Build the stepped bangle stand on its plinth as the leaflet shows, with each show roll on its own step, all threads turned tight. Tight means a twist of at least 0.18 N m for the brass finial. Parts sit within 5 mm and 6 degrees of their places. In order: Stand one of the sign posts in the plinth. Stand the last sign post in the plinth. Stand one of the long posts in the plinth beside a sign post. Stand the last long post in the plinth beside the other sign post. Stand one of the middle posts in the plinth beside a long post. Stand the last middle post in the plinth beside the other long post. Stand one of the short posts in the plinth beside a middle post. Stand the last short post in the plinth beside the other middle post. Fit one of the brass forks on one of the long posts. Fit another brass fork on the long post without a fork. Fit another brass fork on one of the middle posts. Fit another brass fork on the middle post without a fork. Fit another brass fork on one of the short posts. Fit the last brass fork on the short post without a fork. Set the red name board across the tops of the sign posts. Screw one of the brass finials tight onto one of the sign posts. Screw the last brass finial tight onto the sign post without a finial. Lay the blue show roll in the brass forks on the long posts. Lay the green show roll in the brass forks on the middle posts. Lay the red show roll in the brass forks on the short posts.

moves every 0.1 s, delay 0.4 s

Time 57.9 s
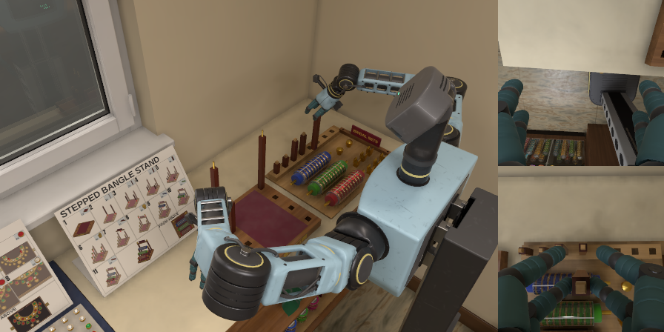C541 R557730581464586535570500572030t519477631i519523631m481515629r481485629e648680534 L477729418500600500565500576112t519566631i519434631m481434631r481566631e492645348

R463507439
R462515444
R463521450
R466522458
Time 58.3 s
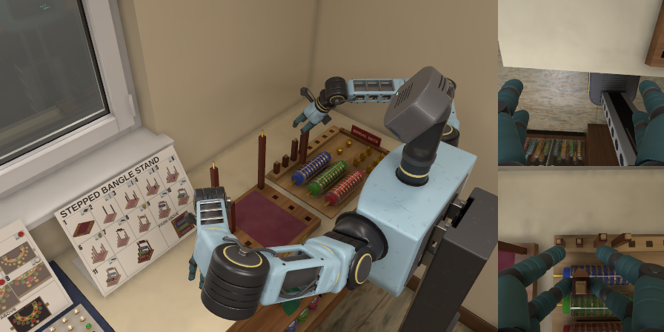C541 R544730560464587535570500572030t519477631i519523631m481515629r481485629e641681536 L476729418500600500565500576112t519566631i519434631m481434631r481566631e492645348

R471519465
R478513473
R484508480
R491504488
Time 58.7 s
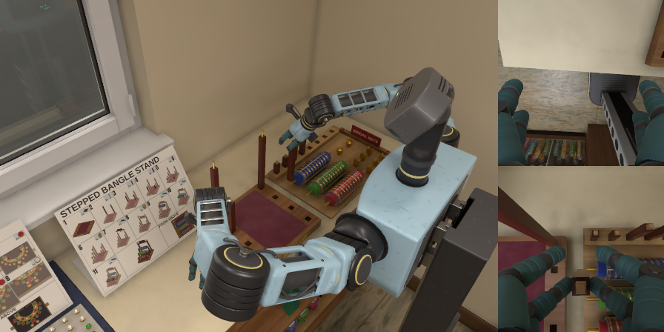C541 R531734542464587535570500572030t519477631i519523631m481515629r481485629e625684539 L476729418500600500565500576112t519566631i519434631m481434631r481566631e492646348

hold
hold
hold
hold
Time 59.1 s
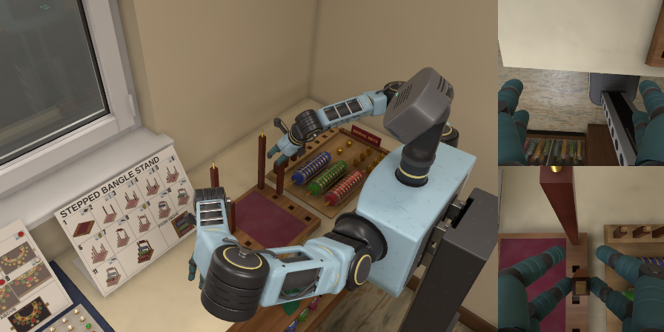C541 R522740532465587535570500572030t519477631i519523631m481515629r481485629e614687539 L476729417500600500565500576112t519566631i519434631m481434631r481566631e493646348

hold
hold
R502500500
hold
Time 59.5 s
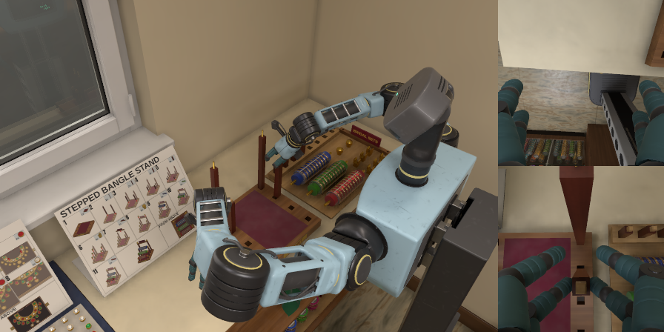C541 R521740530464587535569500572030t519477631i519523631m481515629r481485629e612688538 L476729418500600500565500576112t519566631i519434631m481434631r481566631e493646348

hold
R501499500
R501499500
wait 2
R500500500
R499501501
R498502501
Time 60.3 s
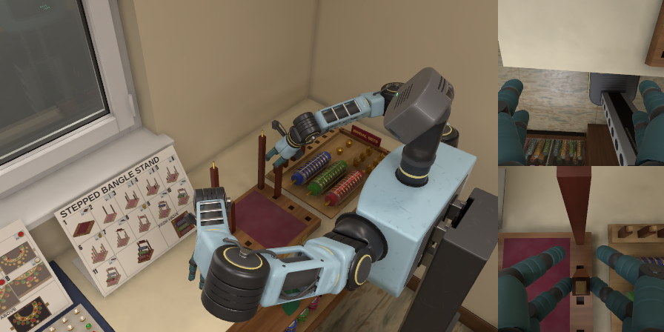C541 R521740531464587534569500572030t519477631i519523631m481515629r481485629e612688539 L476729418500600500565500576112t519566631i519434631m481434631r481566631e493646348

R498503501
R498503501
R498502501
R499502501
R500503501
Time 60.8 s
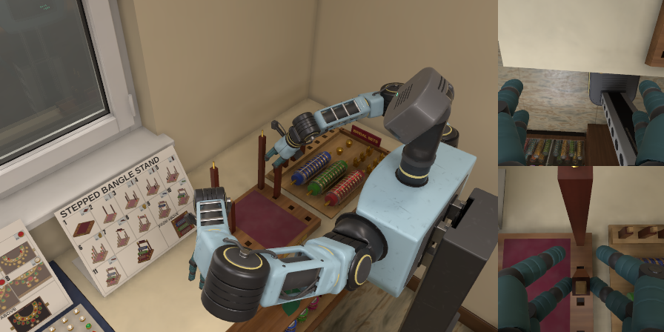C541 R520741531464587534569500572030t519477631i519523631m481515629r481485629e612688538 L476729417500600500565500576112t519566631i519434631m481434631r481566631e493646348

R501505500
R501506500
R501509499
R501512499
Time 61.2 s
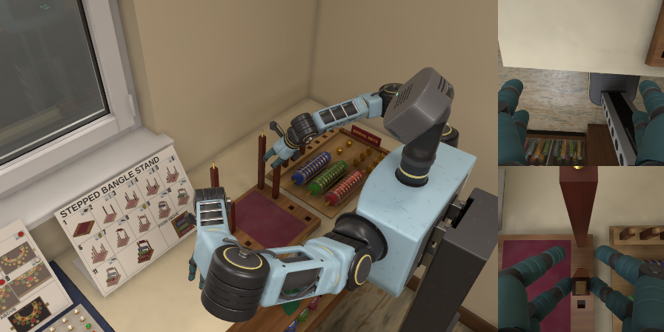C541 R519742531464587534569500572030t519477631i519523631m481515629r481485629e611688538 L476729418500600500565500576112t519566631i519434631m481434631r481566631e493646348

R501514499
R501513500
R502509500
hold
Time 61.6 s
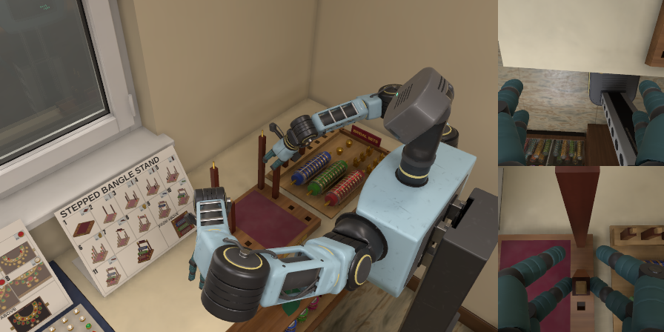C541 R519744532464587535569500572030t519477631i519523631m481515629r481485629e611689538 L476729418500600500565500576112t519566631i519434631m481434631r481566631e493646348

hold
hold
hold
Rm500507500r500493500
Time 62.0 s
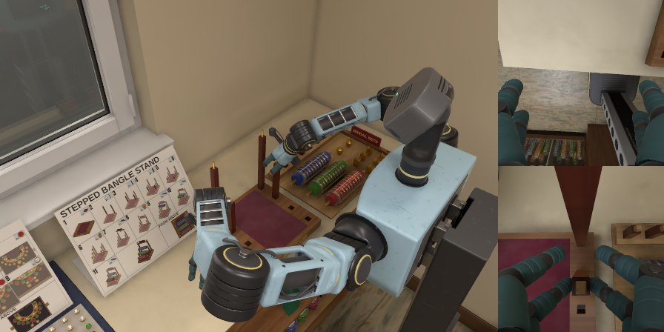C541 R519748532464587534569500572030t519477631i519523631m481515629r481485629e611691538 L476729418500600500565500576112t519566631i519434631m481434631r481566631e493646348

Rm500505499r500495499
Rm500505498r500495498
Rm500507500r500493500
Rm500505502r500495502
Rm500502502r500498502
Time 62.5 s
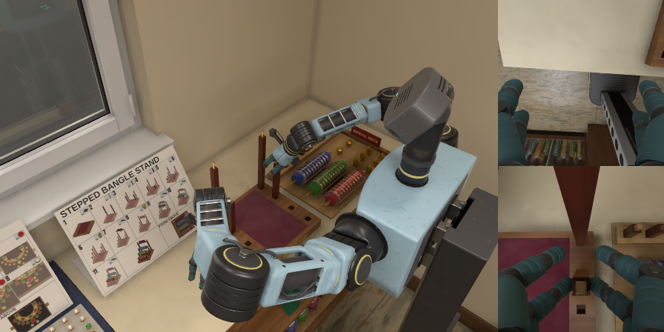C541 R519749531464587534569500572030t519477631i519523631m481517629r481483629e611691538 L476729417500600500565500576112t519566631i519434631m481434631r481566631e493646348

Rm500500502r500500502
hold
hold
hold
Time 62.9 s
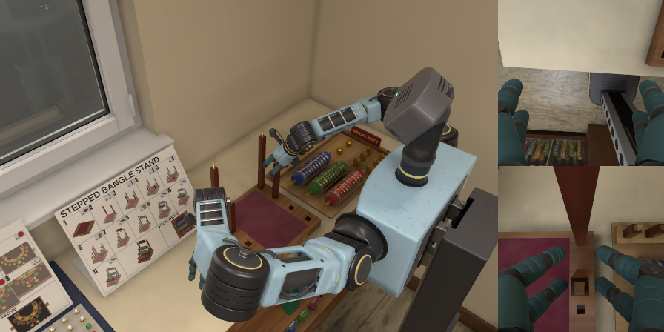C541 R519749531464587534569500572030t519477631i519523631m481523630r481477630e611691538 L476729417500600500565500576112t519566631i519434631m481434631r481566631e493646348

R502489498
R504477496
R507461494
R512454496499500499500
R523461510496500496500
R533474526493500492500
R540490542491501490500
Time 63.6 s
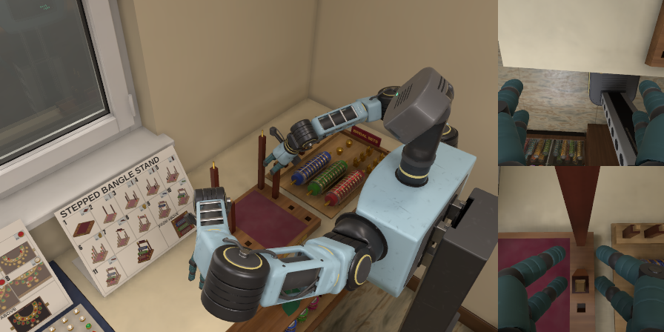C541 R519746531464587534569500572030t519477631i519523631m481523631r481477631e611690538 L476729418500600500565500576112t519566631i519434631m481434631r481566631e493646348

R542501550490501489500e536490501
R538511555492501491500
R532517556495500494500
R527522557
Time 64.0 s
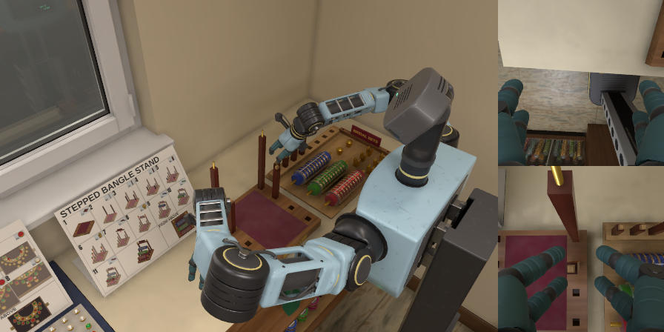C541 R526733533467589531569500572030t519477631i519523631m481523631r481477631e617685539 L476729417500600500565500576112t519566631i519434631m481434631r481566631e493646348

R523525557499500499500
R522526558 L501500499
R521527558
R519525556
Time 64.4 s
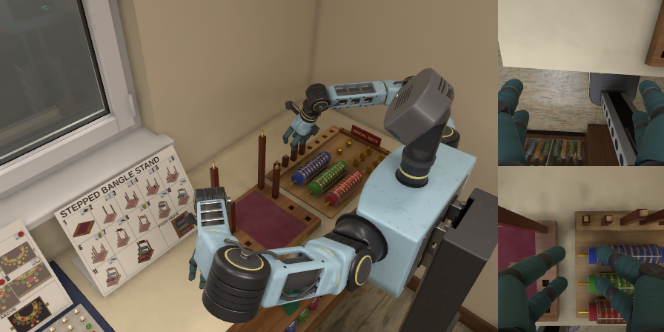C541 R539736550477595522570500572030t519477631i519523631m481523631r481477631e628683539 L476729418500600500565500576112t519566631i519434631m481434631r481566631e493646348

R517524552
R513520545
R510517538
R506512530
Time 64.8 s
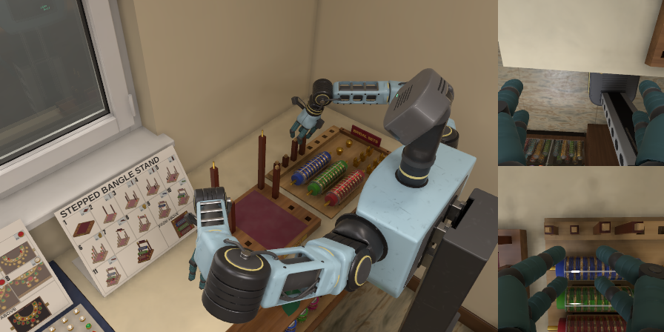C541 R546745570478595521569501572030t519477631i519523631m481523631r481477631e632685538 L476729418500600500565500576112t519566631i519434631m481434631r481566631e493646348

R504508522
R502504512
R501501505
hold
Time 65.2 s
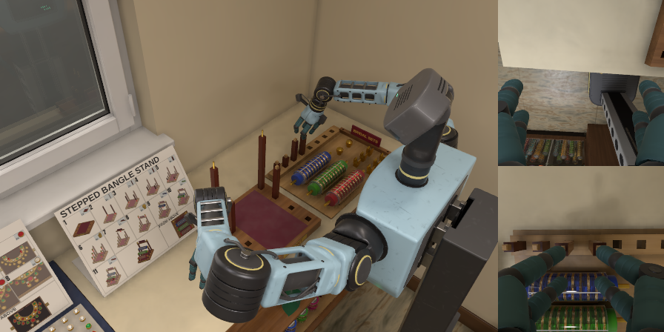C541 R551752586478595520570501572030t519477631i519523631m481523631r481477631e630687538 L476729418500600500565500576112t519566631i519434631m481434631r481566631e493646348

hold
hold
hold
hold
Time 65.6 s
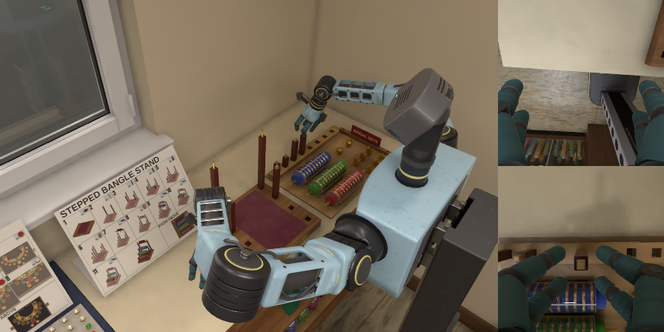C541 R552754592478595521570501572030t519477631i519523631m481523631r481477631e628688538 L476729418500600500565500576112t519566631i519434631m481434631r481566631e493646348

R499499499
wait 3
R499505501
R496511503
R494515505500499499500
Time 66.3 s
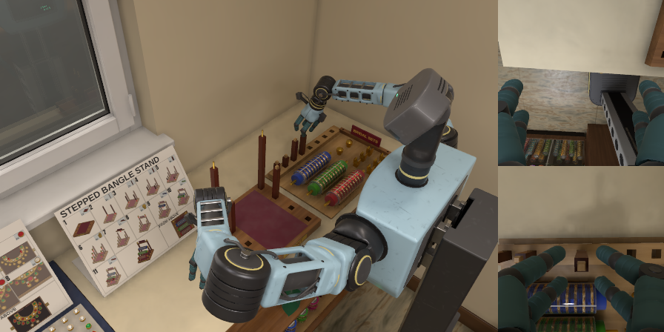C541 R552754592478595521570500572030t519477631i519523631m481523631r481477631e627688539 L476729418500600500565500576112t519566631i519434631m481434631r481566631e493646348

R493517505
R494515504
R496512503
hold
hold
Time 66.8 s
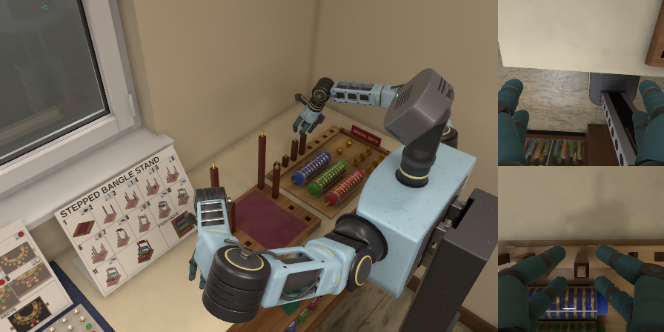C541 R550757593478595521569500572030t519477631i519523631m481523631r481477631e625690539 L477729418500600500565500576112t519566631i519434631m481434631r481566631e493646348

R501500500
hold
hold
hold
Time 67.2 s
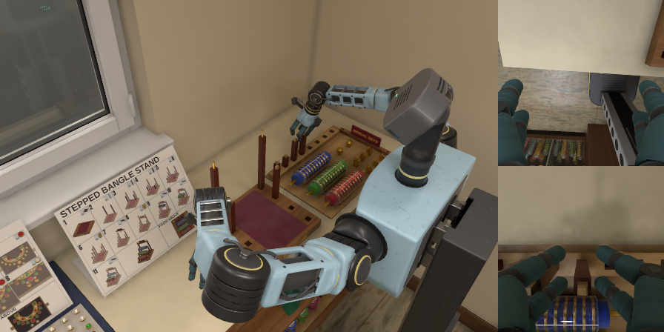C541 R549762595478595521569500573030t519477631i519523631m481523631r481477631e621692538 L476729418500600500565500576112t519566631i519434631m481434631r481566631e493646348

Rm500493500r500505501
Rm500488496r500512496
Rm500488496r500512496
Rm500488496r500512496
Rm500488495r500512495
hold
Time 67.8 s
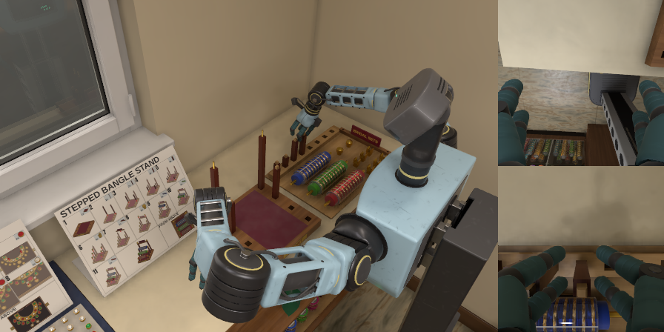C541 R549762595478595521569500572030t519477631i519523631m481522631r481478631e621692538 L476729418500600500565500576112t519566631i519434631m481434631r481566631e493646348

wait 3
R501492499
R501484499
R502473497
R504466494e509483502
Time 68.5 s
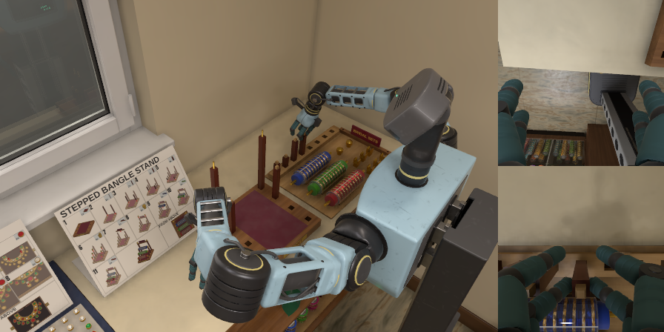C541 R549762595478595521569500572030t519477631i519523631m481514629r481485629e621692538 L476729418500600500565500576112t519566631i519434631m481434631r481566631e493646348

R512463484e522483501
R519463473e533483499
R519471456
R513478443
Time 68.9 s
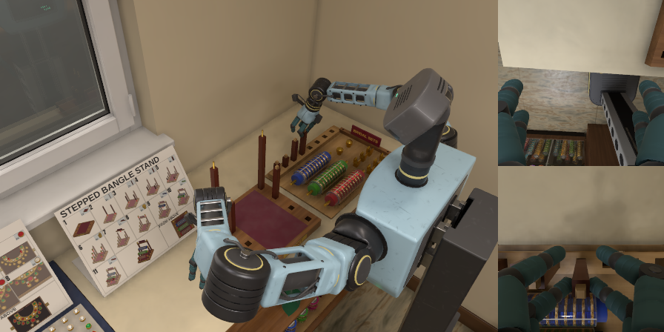C541 R549757595478595521569500572030t519477631i519523631m481514629r481485629e622690539 L476729418500600500565500576112t519566631i519434631m481434631r481566631e493646348

R504488433499501500500
R497495428
R493499426
R492500426
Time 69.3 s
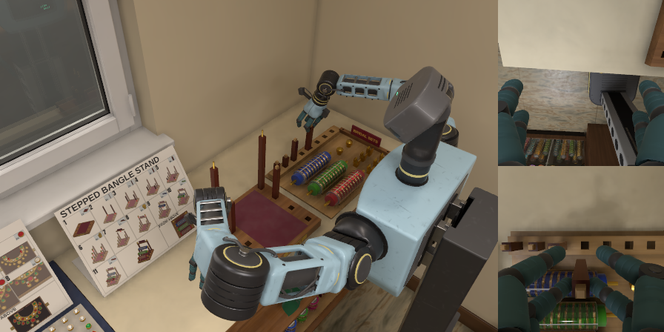C541 R554745585478595522569499572030t519477631i519523631m481514629r481485629e632685538 L477729418500600500565500576112t519566631i519434631m481434631r481566631e492646348

R491500426
R490501426
R484502428
R476504431e462506507
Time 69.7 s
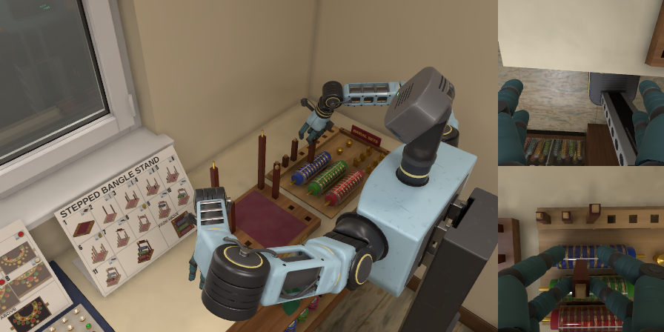C541 R552743562478595523570499572030t519477631i519523631m481514629r481485629e640683536 L476729418500600500565500576112t519566631i519434631m481434631r481566631e492646348

R466506436
R459507441
R455508444
R453508445
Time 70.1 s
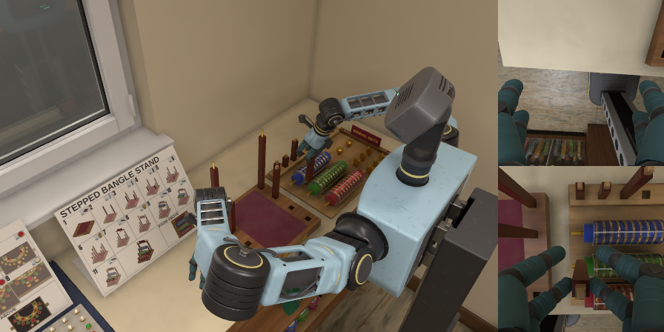C541 R548744538478595522570499572030t519477631i519523631m481514629r481485629e637685537 L477729418500600500565500576112t519566631i519434631m481434631r481566631e492646348

R452508446
R452508446
R452508446
R453508446
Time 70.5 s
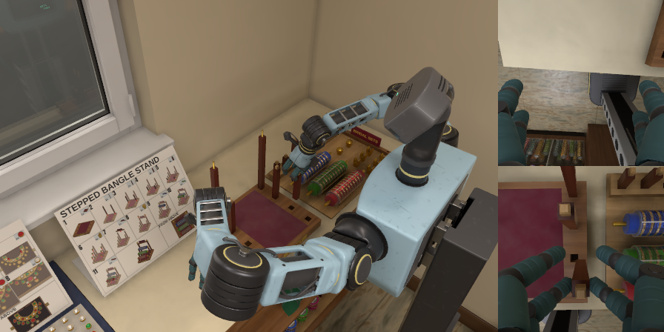C541 R534746518479595522570499572030t519477631i519523631m481514629r481485629e618688539 L476729418500600500565500576112t519566631i519434631m481434631r481566631e492646348

R454507448
R457507451
R462507457
R468507464
